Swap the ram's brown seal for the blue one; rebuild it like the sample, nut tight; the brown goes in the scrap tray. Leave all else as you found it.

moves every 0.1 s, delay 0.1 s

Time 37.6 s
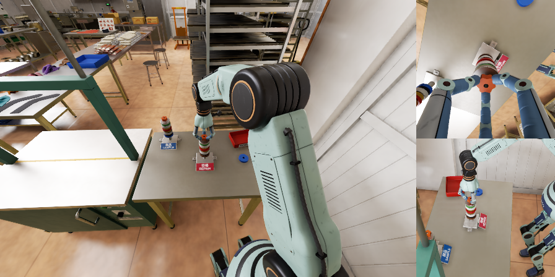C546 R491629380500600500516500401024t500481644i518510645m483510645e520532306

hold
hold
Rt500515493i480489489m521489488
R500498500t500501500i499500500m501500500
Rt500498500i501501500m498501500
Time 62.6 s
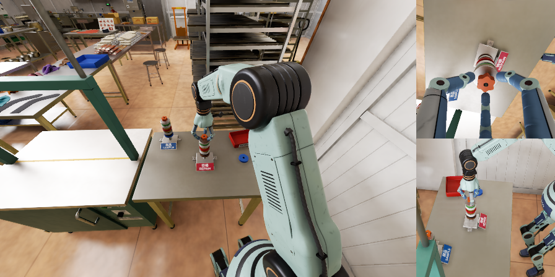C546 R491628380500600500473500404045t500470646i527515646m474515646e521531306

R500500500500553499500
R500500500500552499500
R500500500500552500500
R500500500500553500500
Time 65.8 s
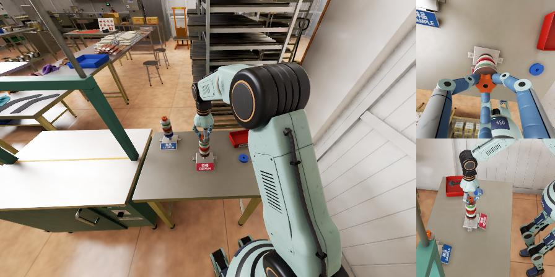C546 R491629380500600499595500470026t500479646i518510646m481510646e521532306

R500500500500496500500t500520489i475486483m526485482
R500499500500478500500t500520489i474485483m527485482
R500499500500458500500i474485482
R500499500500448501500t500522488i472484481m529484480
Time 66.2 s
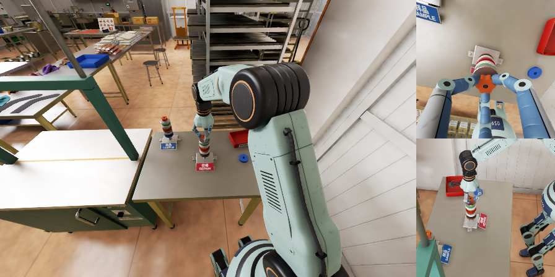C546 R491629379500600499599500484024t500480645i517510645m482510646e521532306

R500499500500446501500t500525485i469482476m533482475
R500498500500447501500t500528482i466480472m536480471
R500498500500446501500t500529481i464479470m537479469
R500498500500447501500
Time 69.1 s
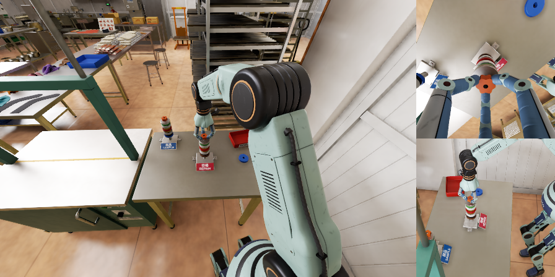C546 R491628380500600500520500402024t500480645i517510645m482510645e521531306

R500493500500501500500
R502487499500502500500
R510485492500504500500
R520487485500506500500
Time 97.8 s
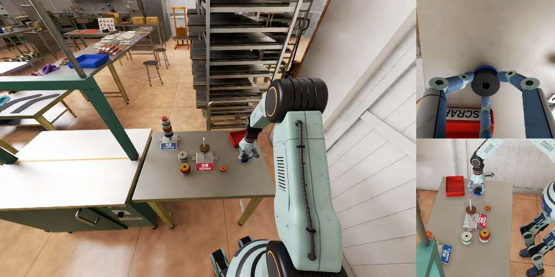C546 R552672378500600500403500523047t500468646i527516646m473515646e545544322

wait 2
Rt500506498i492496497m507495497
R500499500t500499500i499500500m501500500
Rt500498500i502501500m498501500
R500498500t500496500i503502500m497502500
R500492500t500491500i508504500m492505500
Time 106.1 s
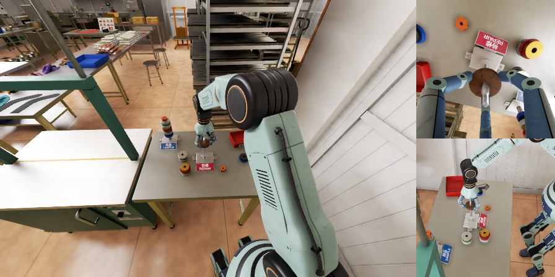C546 R491641379500600500401500515050t500466645i528517646m472516645e519535309

R500487500t500524491i469482484m530482484
R500485500t500523491m530483484
R500481500i470483484
R500481500
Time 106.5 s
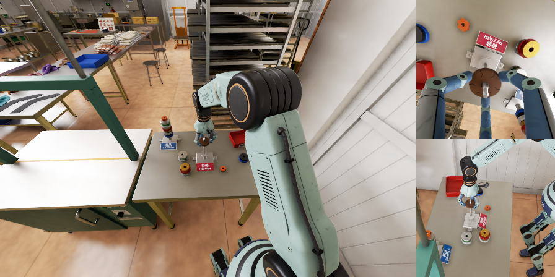C546 R491636379500600500401500515050t500466645i529517646m472517645e520533308

R500482500m529483485
R500478499
R501475500
R507481504499501500500
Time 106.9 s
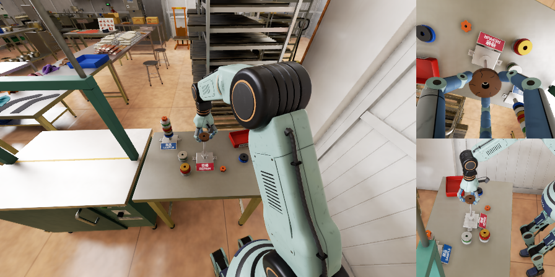C546 R491628380500600501401500515050t500466645i529517646m472517645e521531306

R516485509
R530490516500502500500
R541493523
R547498526500502500500
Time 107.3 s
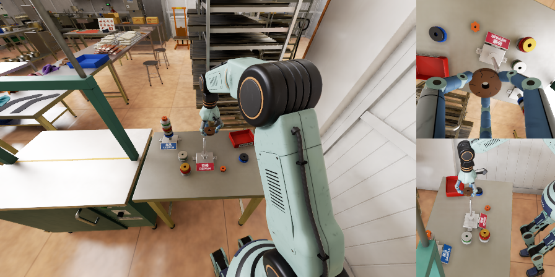C546 R503621386500600500401500517050t500466645i529517646m472517645e526531307

R548501527
R548504527500502500500
R548507526500502499500
R547511525500502499500
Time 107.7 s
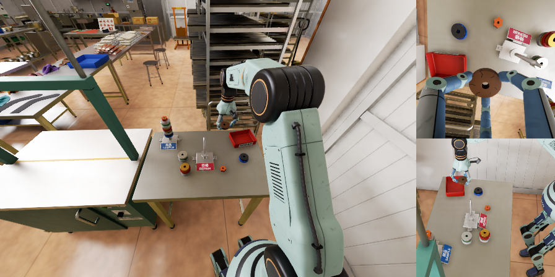C546 R524623397500600500402500520050t500466645i528517646m472517645e533536315

R546515525500502500500
R545521525501502500500
R542526523501502499500
R537532520501502499500
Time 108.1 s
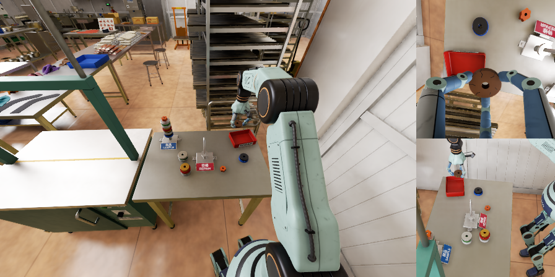C546 R542630406500600500402500522050t500466645i528517646m472517645e540544322

R531539517501503500500
R525546514
R519550510500502500500
R511552506500502499500
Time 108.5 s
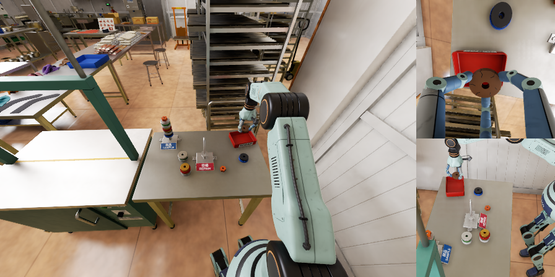C546 R555650414500600499403500526050t500466645i528517646m472517645e547560332

R506552503501502499500
R502546501501502500500
R501537500
R500525500
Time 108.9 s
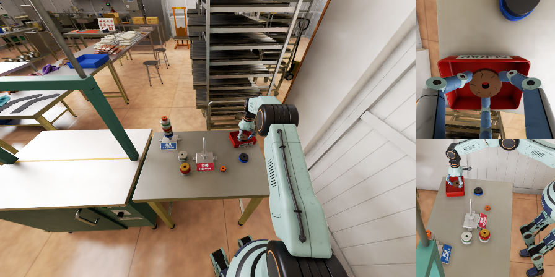C546 R557669415500600500404500528050t500466645i528517646m472517645e548569336

R500513500
R500505500
hold
hold
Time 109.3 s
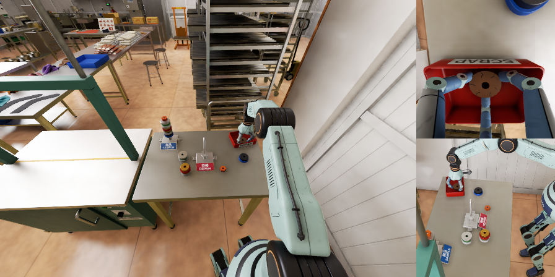C546 R557674415500600500404500528050t500466645i528517646m472517645e549573337

hold
R500499500t500511496i484491494m516492494
R500498500t500499500i499500500m501500500
Rt500498500i502501500m498501500
R500499500t500497500i503502500m497502500
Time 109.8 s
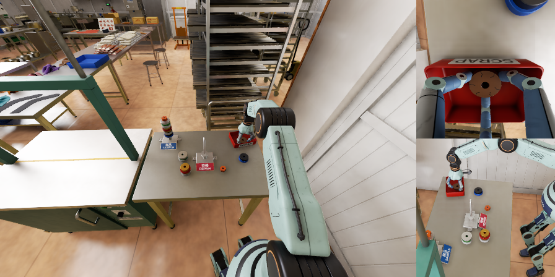C546 R557674415500600500404500528055t500464646i530518646m470517646e548573337

R500494500t500491500i509505500m491505500
R500486500t500490500i509505500m491505500
R500477500500499500500t500494501m493504501
R500470498500497500500i503501501
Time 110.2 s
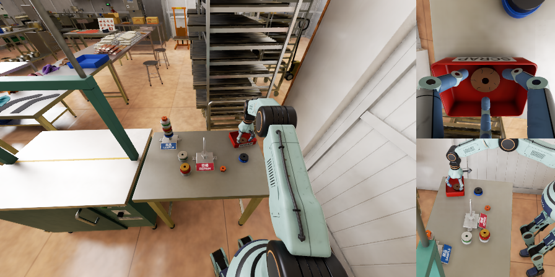C546 R557668415500600500404500528074t500454646i539522646m462522646e548570336

R498471487500497500500
R497477475500497500500
R495485462500496500500
R494492454499496500500
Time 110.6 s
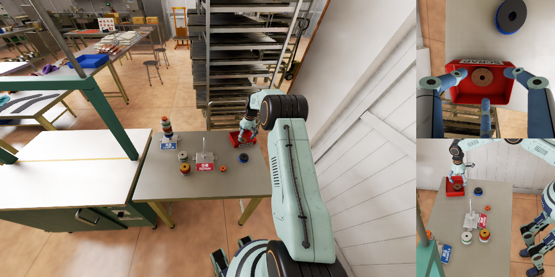C546 R556658405500600501403500523075t500454647i540523647m460523647e547554329

R494498450499497500500
R494502450499496500500
R494509455499496500500
R495515464499497500500
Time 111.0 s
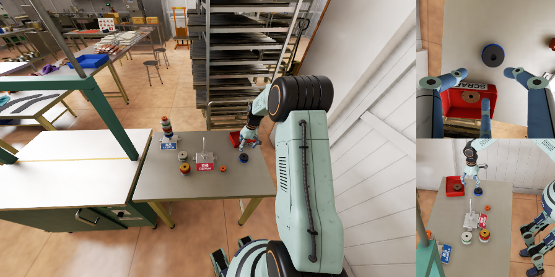C546 R553659384500600501401500517075t500454647i540522647m460523647e545540319

R497516479499498500500
R499514492
R500509498500499500500
R500503500
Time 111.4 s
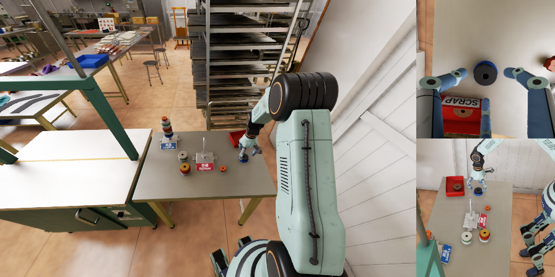C546 R552665378500600500401500515075t500454647i540522647m460523647e544540318

hold
hold
hold
R500504500t500505500i495498500m504497500
R500508500
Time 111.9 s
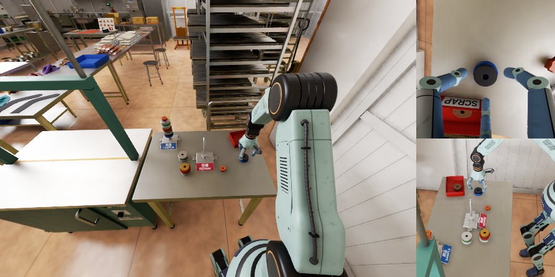C546 R552666378500600500401500515073t500456647i539522647m461523647e544540319

R500511500t500505500i495498500m504497500
R500513500t500505500i495497500m505498500
R500514500t500505500i495497500m505498500
R500513500t500505500i495497500m505497500
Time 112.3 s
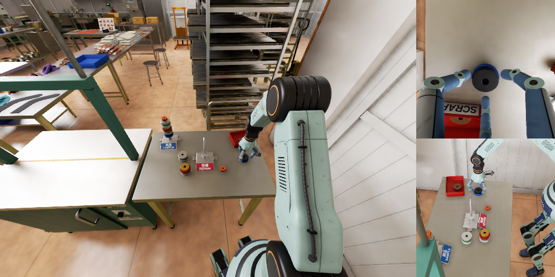C546 R552670378500600500401500515062t500461647i533519647m466520647e545542321

R500512500t500505500i495497500m505497500
R500510500t500505500i495497500m505497500
R500506500t500501500i498499500m501499500
Rt500509498i487493496m510494497
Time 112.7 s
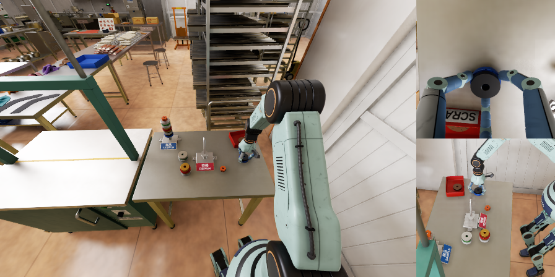C546 R552674379500600500401500515054t500465647i530518647m470518647e545545323

Rt500517494i477487490m521488491
R499503500t500523491i470483485m528484486
R499500500i471483486
R500496500m527484487
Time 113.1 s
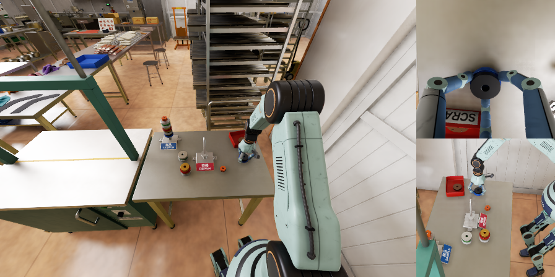C546 R552674379500600500401500514051t500467646i529517646m471517646e545545323

R500488500
R500477500500499500500
R498465500500497500500
R496455500500496500500
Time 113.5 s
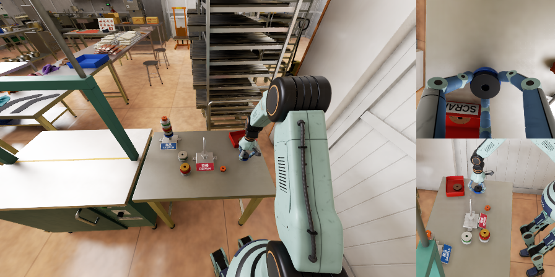C546 R552665378500600500401500512051t500467646i528517646m470516646e544540318

R492450500499496500500
R488450500499496500500i473483486m528486487
R483453501500496500500
R477455501500496500500
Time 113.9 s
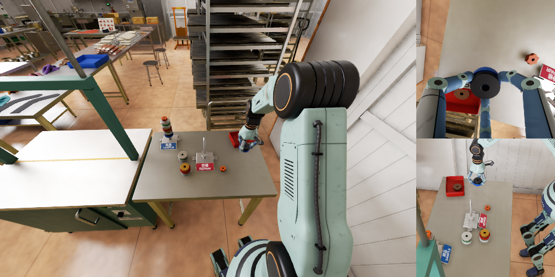C546 R546644378500600500400500506051t500467646i528517646m471516646e541530308

R470459501500496500500
R465464501499495500500
R459470500499495500500
R456476500500496501500
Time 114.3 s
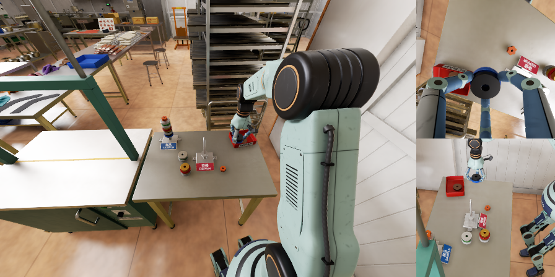C546 R534629379501600500400501500051t500467646i528517646m471516646e538526303

R452481501500496501500
R450487501500496500500
R449493501500496500500
R450497501500496501500
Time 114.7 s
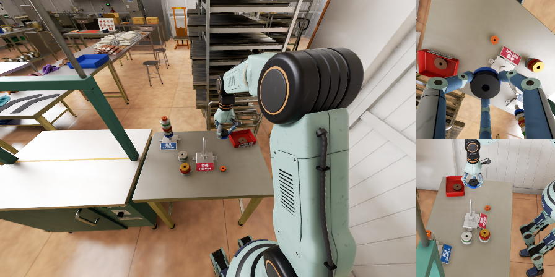C546 R513622379501600500400501494050t500467646i528517646m471516646e531525301

R452501500499497501500
R457505500500497501500
R470508500
R485509500500498500500
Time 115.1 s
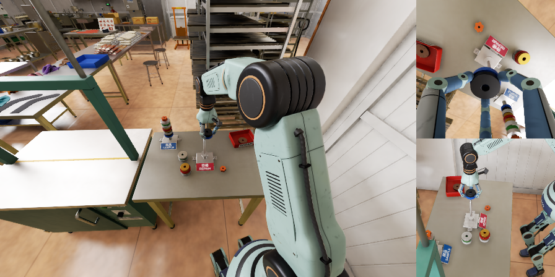C546 R492623379500600500401500489050t500467646i528517646m471516646e522529304

R495506500i473482486m528487487
R499502500500500501500
hold
hold
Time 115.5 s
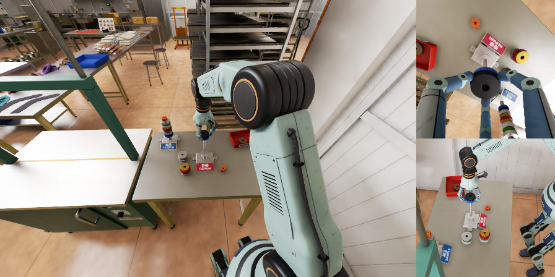C546 R491625379500600500401500489050t500467646i529516646m471517646e521530305

R501504500
R501509500
R501513500
R500514500
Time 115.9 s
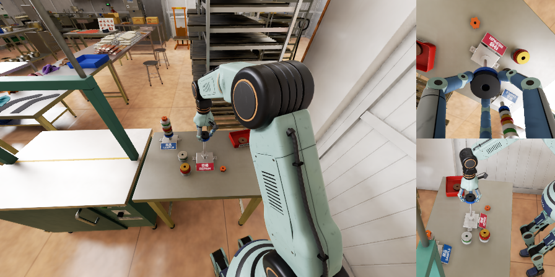C546 R491627379500600500401500489050t500467646i529516646m471517646e521531305

R500514500
R500514500
R500513500
R500513500
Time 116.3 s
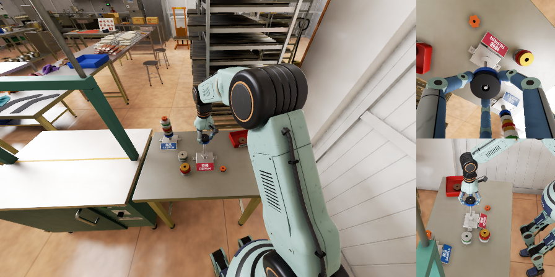C546 R491633380500600500401500489051t500467646i529516646m471517646e520532307

R500510500
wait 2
Ri472484486m527486488
R500503500
R500508500
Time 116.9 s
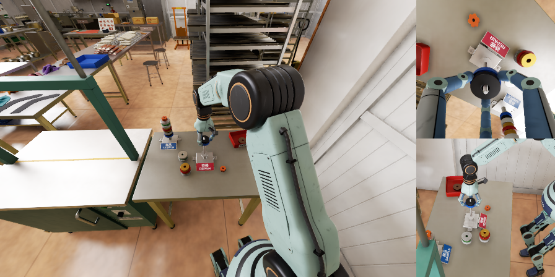C546 R491635380500600500401500489051t500467646i529516646m471517646e520533308

R500515500
R500521500
R500524500
R500525500
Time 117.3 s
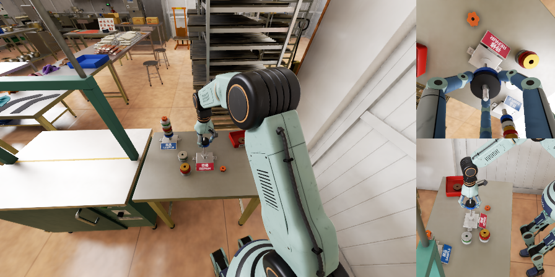C546 R491641380500600500401500489051t500467646i529516646m471517646e519536310

R500526500
R500523500
R500519500
hold
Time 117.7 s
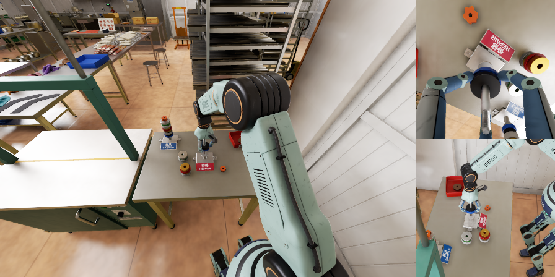C546 R491649380500600500401500489051t500467646i529516646m471517646e518539313

R500506500
R500503500
hold
Rt500517494i478488491m520489492
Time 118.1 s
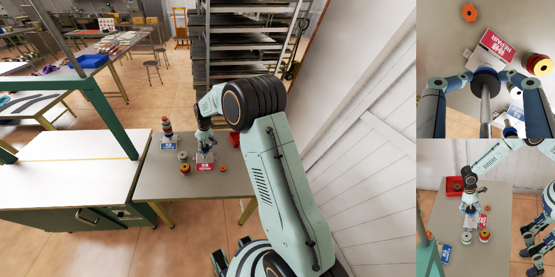C546 R491651380500600500401500489051t500467646i529516646m471517646e518539313

R500501500t500506498i492496498m507496498
Rt500499500i501500500m499500500
R500500500t500497500i503501500m498502500
R500499500t500496500i504502500m496502500
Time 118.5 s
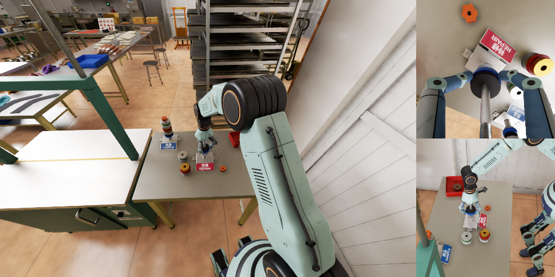C546 R491651380500600500401500489055t500464646i531518647m469518646e518539313

R500494500t500488500i510506500m490506500
R500485500t500490500i508505500
R500471500500499500500t500494500m494503500
R500460500
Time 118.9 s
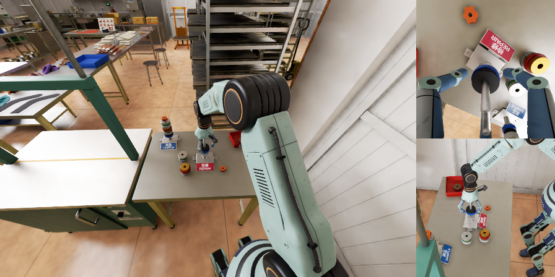C546 R491647379500600500401500488074t500454646i539522647m461523646e518538312

R500453500500499500500
R499453499500498500500
R495462496m500500501
R488472491
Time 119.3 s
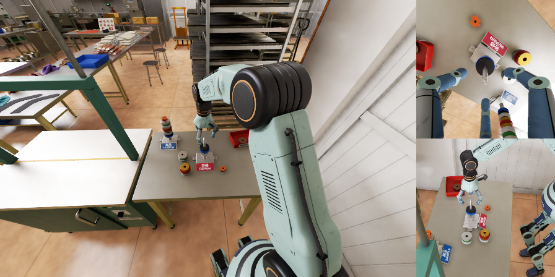C546 R491627379500600501401500486076t500454646i540523647m460523646e521531306

R477484481499499499500
R468494472
R464505468500498500500
R464516468
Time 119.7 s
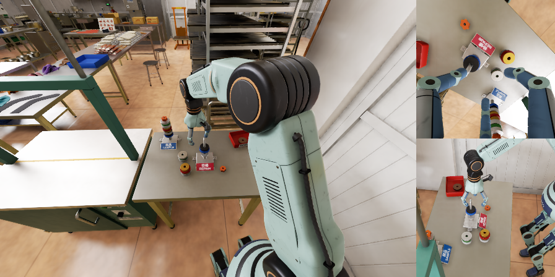C546 R480622370500600500401500485076t500454646i540523647m460523647e519527300

R468527472500498500500
R473537477
R481544483499498501500
R487547488
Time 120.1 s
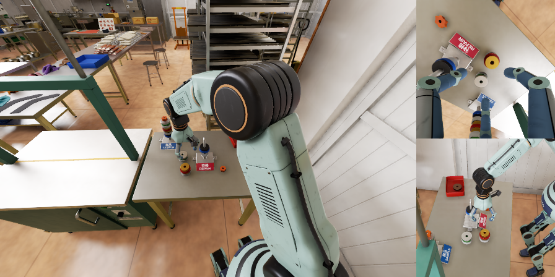C546 R466637358500600500402500482076t500454646i540523647m460523647e511530299

R493548493500499500500
R496545496500499500500
R499533498
R500521499
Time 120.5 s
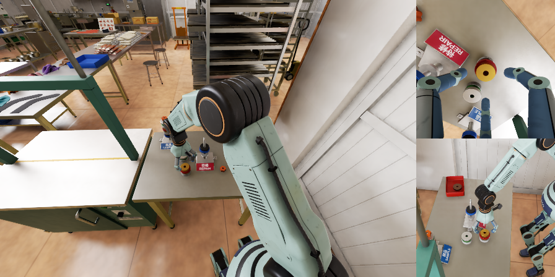C546 R464654356500600499402500480076t500454646i540523647m460523647e506536303

R500510500
R500503500501499500500
hold
R500499500500500500500
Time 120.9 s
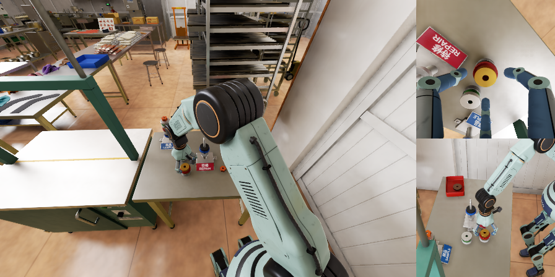C546 R464658356500600500402500480076t500454646i540523647m460523647e504538305

hold
hold
hold
R500504500t500505501i496498500m505497500
R500510500
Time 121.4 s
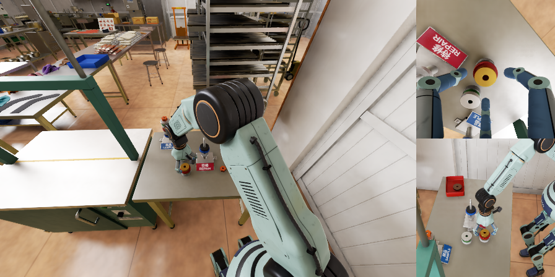C546 R464658356500600500402500480076t500454646i540523647m460523647e504538305

R500518500t500505500i496498500
R500525500t500506500i496498500m505497500
R500529500t500506500i496498500m505497500
R500528500t500505500i496497500m505497500
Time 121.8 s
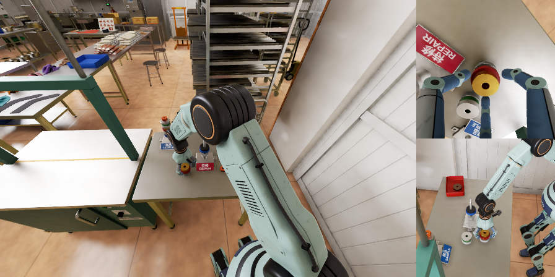C546 R464668356500600500402500480061t500463647i535520647m467519647e501544309

R500520500t500506500i496497500m505497500
R500512500t500500499i496497500m505497500
R500506500t500499500i495498500m502499500
Rt500502499i499500499m502499499
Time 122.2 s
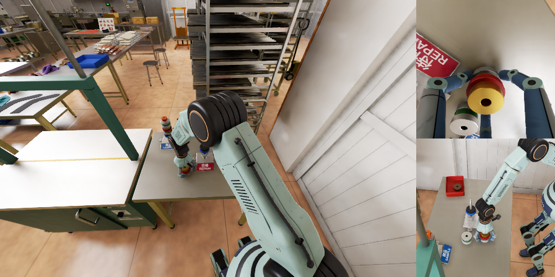C546 R464674356500600500402500480054t500464647i531517647m471517647e500547311

Rt500512498i489494497m512493496
Rt500520494i479489492m522487490
Rt500524491i473485488m528483486
hold
R500495500
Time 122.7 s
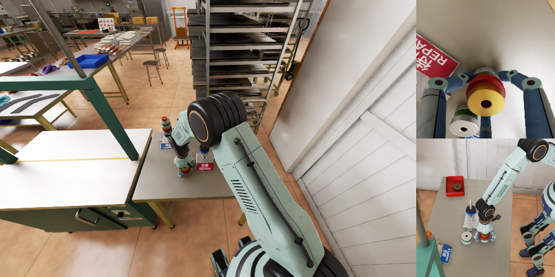C546 R464675356500600500402500480050t500467646i529517646m472516646e500548311

R500487500
R500474500
R500462500
R501451501
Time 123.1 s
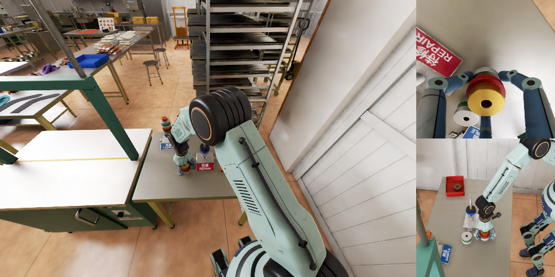C546 R464667356500600500402500480050t500467646i529517646m472516646e501545309

R503447503
R505447505
R507449507
R511449510
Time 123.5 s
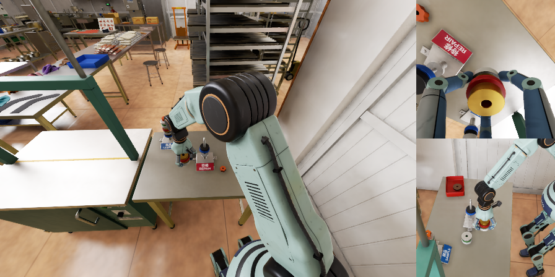C546 R465646358500600500402500480050t500467646i529517646m472516646e507534302

R516452514i474484487
R522458519
R527464524
R531473528
